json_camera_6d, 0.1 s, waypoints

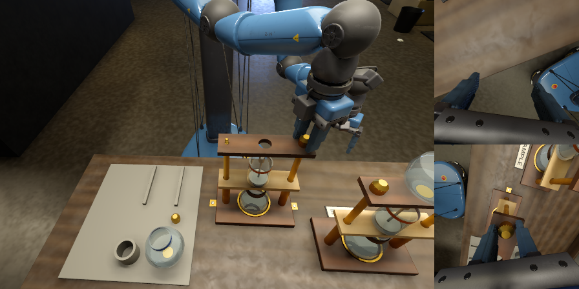R 191 -11 485, 2 68 74, 39 67 -63, 33. L 393 -7 768, 4 74 67, -80 -38 46, 94. Base. Camera 648, -2 -68 -74
{"right": {"position": [0.191, -0.011, 0.485], "rotation": [0.921, -0.300, 0.248, 0.388, 0.673, -0.630], "gripper": 0.033}, "left": {"position": [0.393, -0.007, 0.768], "rotation": [-0.601, 0.553, -0.577, -0.799, -0.383, 0.464], "gripper": 0.094}, "base": [0.000, 0.000, 0.000]}

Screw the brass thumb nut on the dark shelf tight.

{"right": {"position": [0.191, -0.012, 0.485], "rotation": [0.638, -0.576, 0.511, 0.770, 0.458, -0.444], "gripper": 0.033}, "left": {"position": [0.393, -0.007, 0.767], "rotation": [-0.601, 0.552, -0.578, -0.799, -0.383, 0.465], "gripper": 0.094}, "base": [0.000, 0.000, 0.000]}
